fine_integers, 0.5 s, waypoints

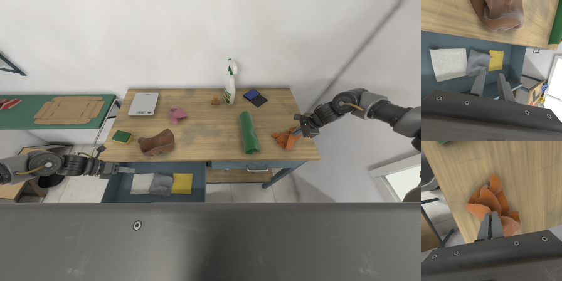R 544 -459 941, 18 11 -98, 98 -1 18, 4. L 345 387 916, 15 -62 -77, -17 -78 60, 27. Base. Head 0 59. Camera 118 0 1573, 52 0 -86, 0 -100 0
54423,-45874,94098,21692,21754,3177,384,34481,38723,91563,24569,-1460,2651,2682,0,0,0,-15,10283

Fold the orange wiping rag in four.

54868,-45220,104542,19246,21790,7776,591,37325,36880,97544,23109,-4193,4720,2682,-1,0,1,-14,10281
